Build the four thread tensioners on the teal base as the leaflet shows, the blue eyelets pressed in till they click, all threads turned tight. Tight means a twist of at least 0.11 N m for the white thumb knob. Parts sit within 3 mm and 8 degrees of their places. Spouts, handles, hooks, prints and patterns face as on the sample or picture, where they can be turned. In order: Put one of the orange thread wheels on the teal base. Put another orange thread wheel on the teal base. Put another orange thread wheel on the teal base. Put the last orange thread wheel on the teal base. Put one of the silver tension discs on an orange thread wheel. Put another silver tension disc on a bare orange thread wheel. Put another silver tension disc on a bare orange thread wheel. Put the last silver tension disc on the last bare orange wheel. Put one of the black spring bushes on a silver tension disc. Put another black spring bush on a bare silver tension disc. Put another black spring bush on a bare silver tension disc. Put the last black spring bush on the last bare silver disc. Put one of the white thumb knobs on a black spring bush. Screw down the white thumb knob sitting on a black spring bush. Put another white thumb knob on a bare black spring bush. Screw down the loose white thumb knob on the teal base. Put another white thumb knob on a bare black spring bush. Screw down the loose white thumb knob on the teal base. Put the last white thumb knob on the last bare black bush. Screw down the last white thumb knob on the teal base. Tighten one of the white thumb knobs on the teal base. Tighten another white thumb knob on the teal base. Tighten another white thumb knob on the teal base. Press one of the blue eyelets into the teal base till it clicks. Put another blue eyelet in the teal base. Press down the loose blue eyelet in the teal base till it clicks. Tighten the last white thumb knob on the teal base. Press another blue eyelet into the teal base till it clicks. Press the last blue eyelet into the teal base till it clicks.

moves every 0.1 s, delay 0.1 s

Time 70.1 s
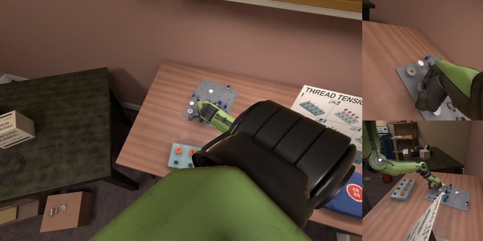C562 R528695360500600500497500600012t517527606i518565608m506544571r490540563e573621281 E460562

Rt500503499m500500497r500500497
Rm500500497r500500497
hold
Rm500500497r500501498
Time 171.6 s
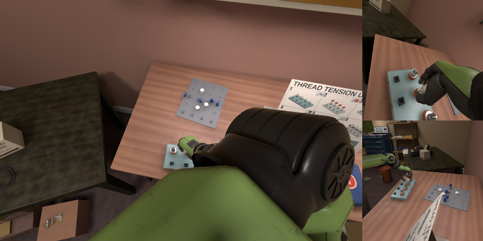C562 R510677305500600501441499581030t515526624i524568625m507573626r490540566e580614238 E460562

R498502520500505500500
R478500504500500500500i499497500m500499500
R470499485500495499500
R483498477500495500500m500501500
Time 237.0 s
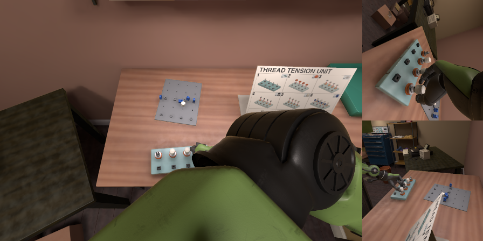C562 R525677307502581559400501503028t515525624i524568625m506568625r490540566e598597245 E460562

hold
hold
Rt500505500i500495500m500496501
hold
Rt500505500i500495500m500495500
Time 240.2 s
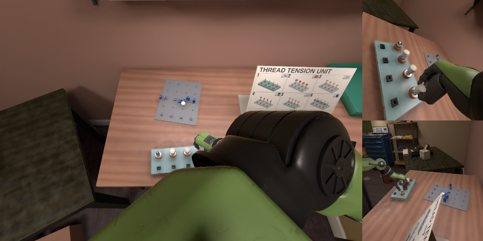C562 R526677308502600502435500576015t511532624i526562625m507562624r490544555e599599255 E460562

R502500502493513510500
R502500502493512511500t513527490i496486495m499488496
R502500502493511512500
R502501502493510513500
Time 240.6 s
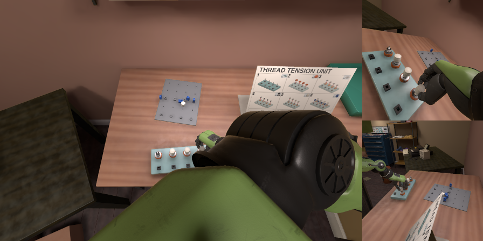C562 R526677308487599493450500586015t511532623i525562625m507562624r490544555e603595260 E460562

R501501501494508510500t515527489
R500501500497504505500
hold
R499500500
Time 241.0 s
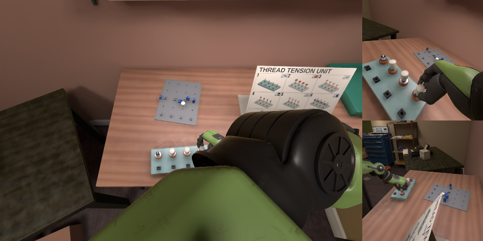C562 R526677308474596488457500590015t511532623i525562625m507562625r490544555e604592262 E460562

Rt516527489i496485494
hold
Rt509514496i498492497m499494497
Rt499500500i501500500m500500501
Rt500499500i501501500m500502500
Rt500498500i500502500m500503500
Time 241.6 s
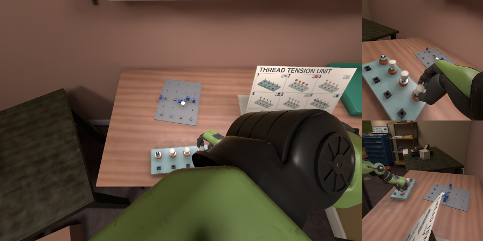C562 R526677309474596488457500590018t510530624i525563626m507562625r490544555e604592262 E460562

Rt501497500i500504500m500504500
Rt503494500i500506500m500507500r500499502
Rt504494500i499505500m500505500r500497506
Rt504496500r500497506
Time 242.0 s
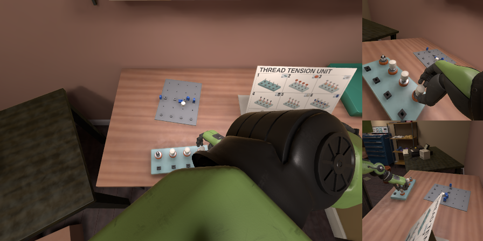C562 R526677308474596488457500590029t512524624i525569626m507569625r490542558e604592262 E460562

Rt502499501r500498506
Rr500500505
Rt501501500r500500504
hold
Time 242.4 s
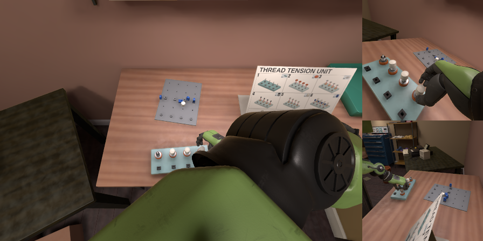C562 R526677308474596488457500590031t514523625i524570626m507569625r490540565e604592262 E460562

hold
hold
R500495500500498500500t500498500i500501500m500502500
R499490502500495500500
R497484508501494498500
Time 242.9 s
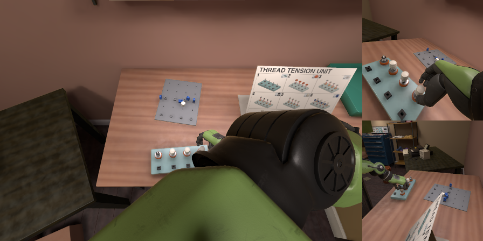C562 R526675309475596487454500589033t515523624i524571626m507571625r490540566e606590265 E460562

R494480516501495497500
R492485521502503496500
R491494522502512496500
R491498519502514496500
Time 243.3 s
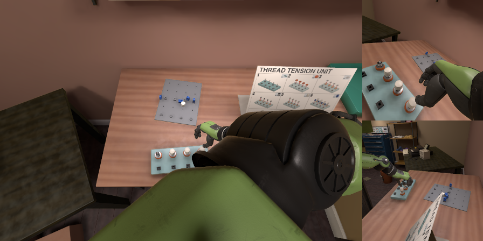C562 R523669317480597490458500591034t515522624i524571626m507571625r490540566e605590273 E460562

R492499516502512496500
R494500512501508497500
R496501508501505498500
hold
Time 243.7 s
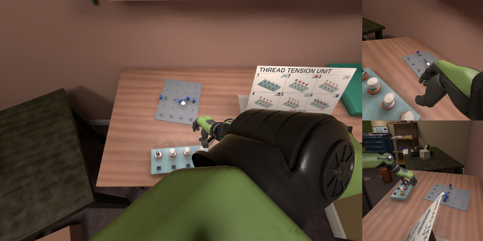C562 R521669322483598495470500595034t515522624i524571626m507571625r490540566e601598270 E460562

R499500501500501500500
hold
hold
B500500504
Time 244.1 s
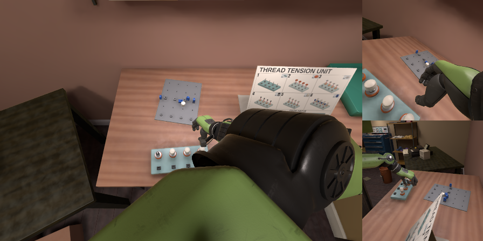C562 R521669323483598495472500596034t515522624i524571626m507571625r490540566e599599269 E460562

B500500518
B500500536
B500500551
B500500560
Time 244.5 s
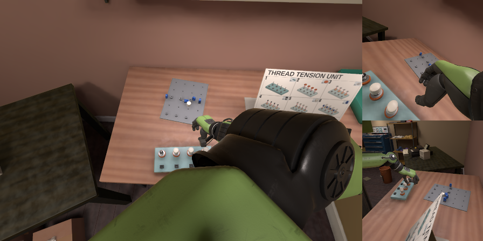C562 R521669323483598495472500596034t515522624i524571626m507571625r490540566e599599269 E460562

R499500500 B500500562
B500500556
B500500544
B500500528
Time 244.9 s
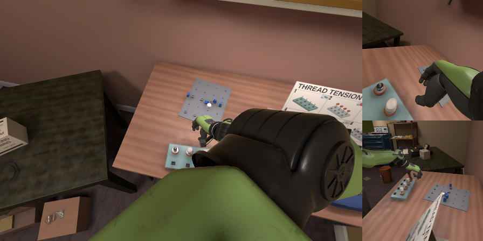C562 R521669323483598495472500596034t515522624i524571626m507571625r490540566e600600267 E460562

hold
R501500500
hold
hold
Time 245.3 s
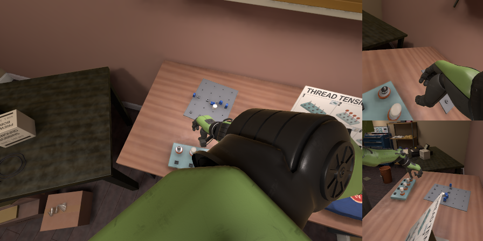C562 R521669323483598495472500596034t515522624i524571626m507571625r490540566e599599269 E460562

hold
hold
R503501506500501499500
R507503513501503498500
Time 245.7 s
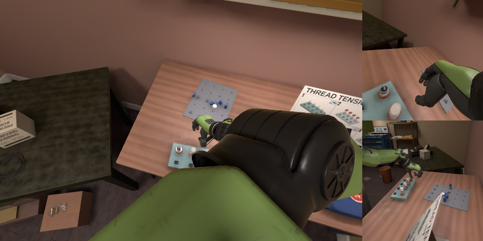C562 R522669324483599495472500596034t515522624i524571626m507571625r490540566e600599270 E460562

R512505524501507495500
R517507534501511493500
R517507536501514493500
R516507534501516494500
